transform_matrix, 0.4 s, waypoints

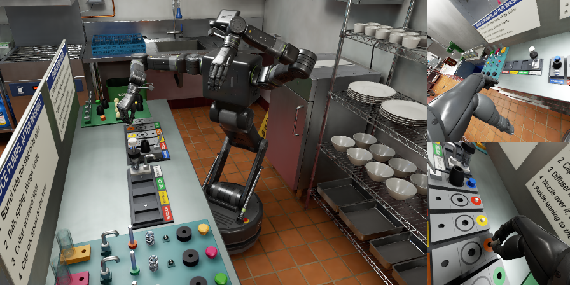R 461 -329 981, -1 0 -100, 100 -1 -1, 3, tips 14 37 124, 24 56 126, 6 54 125, -11 43 56, -22 41 51. L 438 165 1274, 0 0 -100, -100 0 0, 96, tips 15 12 123, 21 -106 124, 4 -106 125, -13 -107 122, -28 -104 102. Base. Camera 1510 761 1705, -75 -43 -50, -50 86 2
right matrix: 0.005 1.000 -0.005 0.461 1.000 -0.005 0.000 -0.329 0.000 -0.005 -1.000 0.981; gripper: 0.003; thumb: 0.014 0.037 0.124; index: 0.024 0.056 0.126; middle: 0.006 0.054 0.125; ring: -0.011 0.043 0.056; little: -0.022 0.041 0.051
left matrix: 0.000 -1.000 -0.001 0.438 -1.000 0.000 -0.001 0.165 0.001 0.001 -1.000 1.274; gripper: 0.096; thumb: 0.015 0.012 0.123; index: 0.021 -0.106 0.124; middle: 0.004 -0.106 0.125; ring: -0.013 -0.107 0.122; little: -0.028 -0.104 0.102
base: 0.000 0.000 0.000

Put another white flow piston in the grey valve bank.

right matrix: 0.006 1.000 0.018 0.460 1.000 -0.006 0.005 -0.328 0.005 0.018 -1.000 0.977; gripper: 0.000; thumb: 0.017 0.046 0.122; index: 0.022 0.047 0.123; middle: 0.006 0.052 0.124; little: -0.021 0.042 0.052
left matrix: 0.000 -1.000 0.000 0.438 -1.000 0.000 0.000 0.165 0.000 0.000 -1.000 1.274
